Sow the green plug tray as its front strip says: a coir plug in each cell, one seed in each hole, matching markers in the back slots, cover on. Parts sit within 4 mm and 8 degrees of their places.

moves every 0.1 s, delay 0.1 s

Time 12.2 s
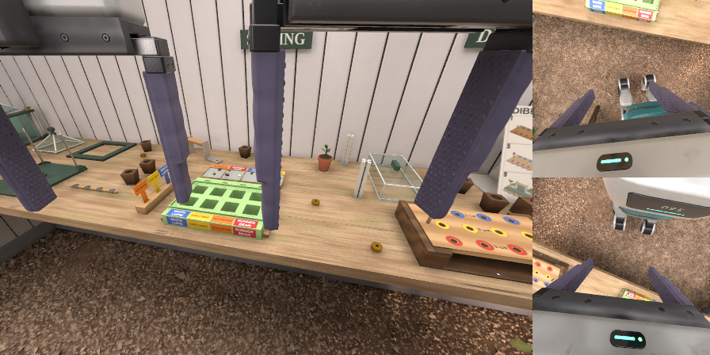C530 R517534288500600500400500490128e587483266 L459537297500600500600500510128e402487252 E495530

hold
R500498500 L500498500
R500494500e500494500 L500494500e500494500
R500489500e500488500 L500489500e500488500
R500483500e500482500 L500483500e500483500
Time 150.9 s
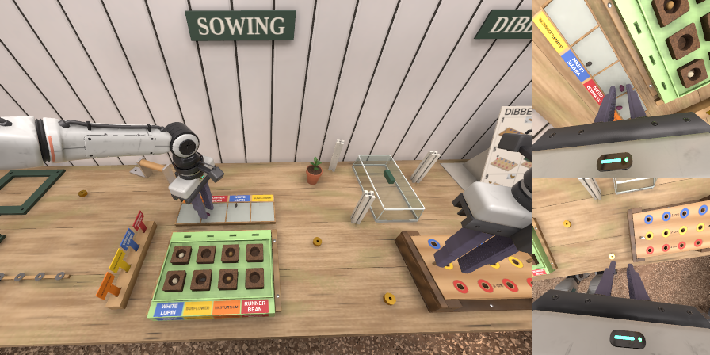C546 R581600290500600500596500473027e636540239 L453640344500600500465500406018e404541296 E500546

hold
hold
hold
L500500500500500500491
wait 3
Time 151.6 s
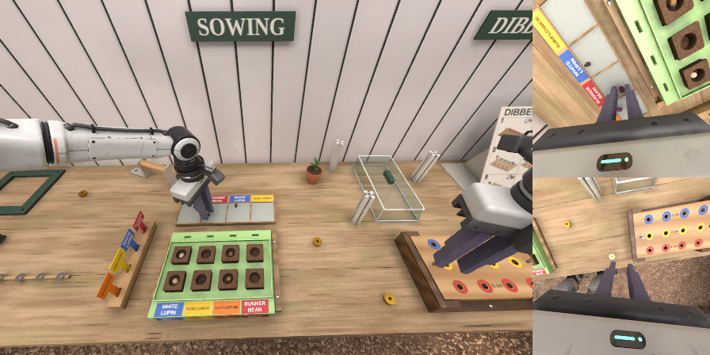C546 R581600290500600500596500473027e636540239 L453642344500600500465500406018e404542297 E500546

hold
hold
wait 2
L500491500
L501480498
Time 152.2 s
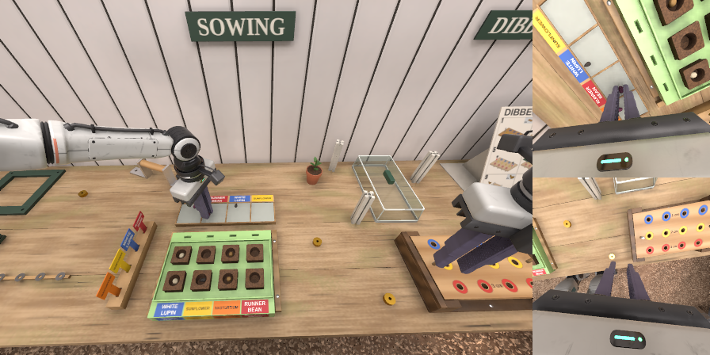C546 R581600290500600500596500473027e636540239 L453642344500600500465500406011e404542297 E500546

L508470490500498500500
L516467479500495500500
L526478467500492500500e502480499
L533493458499490501500
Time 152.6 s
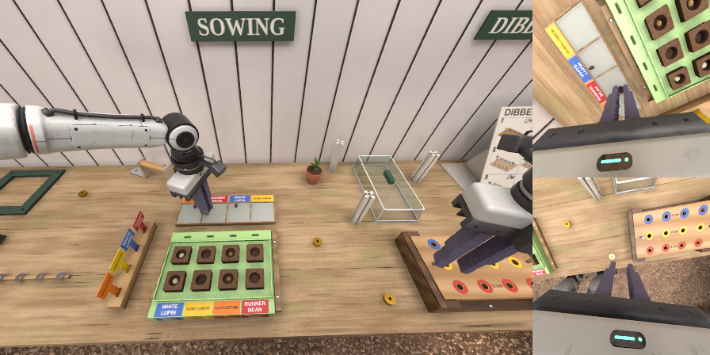C546 R581600290500600500596500473027e636540239 L458629338500600501470501405011e402533295 E500546

L536500455499490501500
L537500455500489500500
L537500454500489499500
L536500453499489499500e525497509
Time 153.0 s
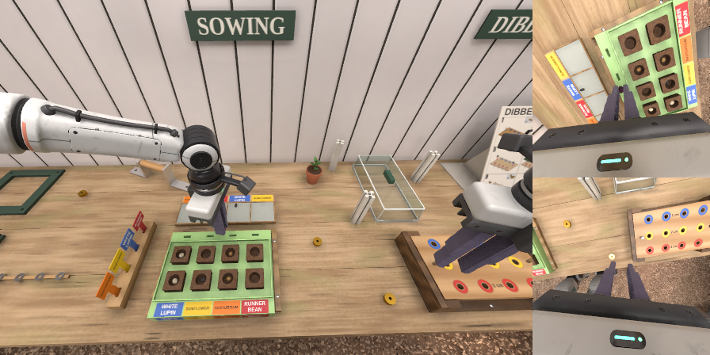C546 R581600290500600500596500473027e636540239 L473628318499600501485501401011e409530298 E500546

L536501454499489500500e530496510
L535501456499490500500e532497509
L527506466499492499500
L517511479499494499500
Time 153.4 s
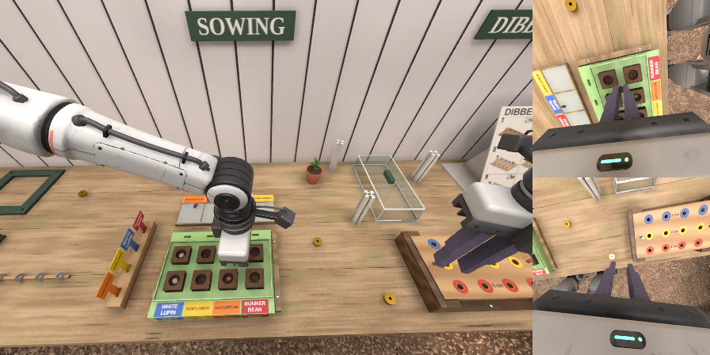C546 R581599290500600500596500473027e636540239 L488628299499600500500500400011e422529302 E500546

L508511490
L503507497
L500503500500500500500
hold
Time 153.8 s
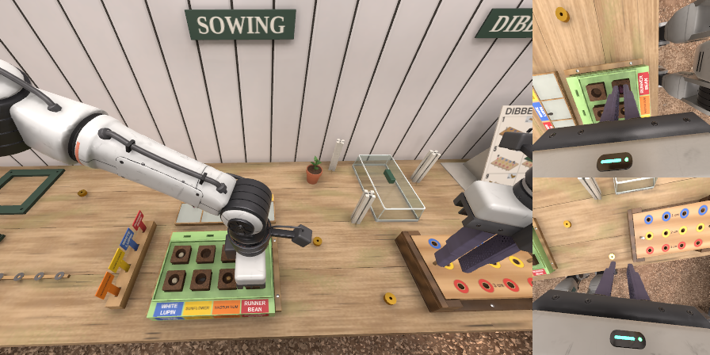C546 R581599290500600500596500473027e636540239 L492632295500600500504500400011e425531303 E500546

hold
hold
hold
L500500500500500500516
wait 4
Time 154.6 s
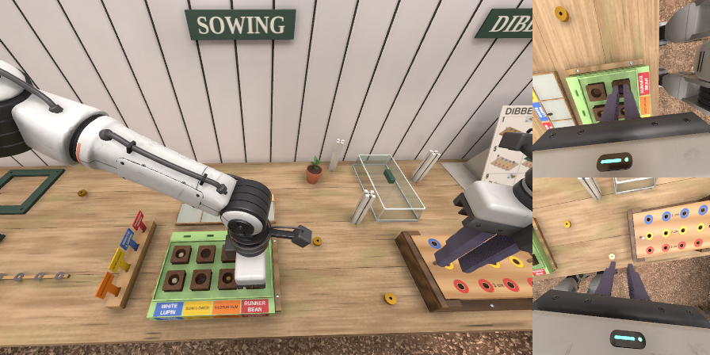C546 R581599290500600500596500473027e636540239 L492632295500600500504500400019e425531303 E500546

hold
L499497502500498500500
L498490505500496500500
L495489516500488500500
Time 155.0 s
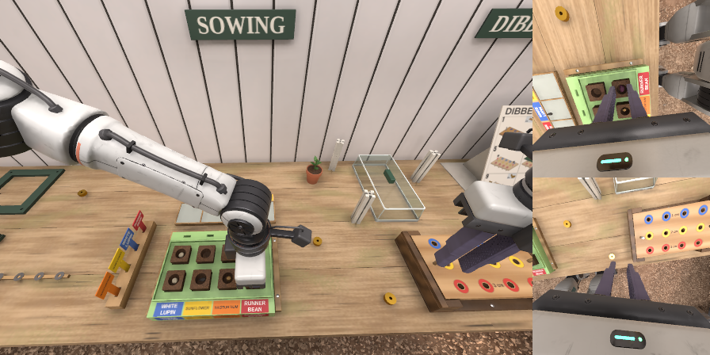C546 R581599290500600500596500473027e636540239 L491631296500600500506500400027e424530302 E500546

L491494531500477500500
L487499542500469500500
L485500545500466500500e490501498
L485500545500465500503e494501499
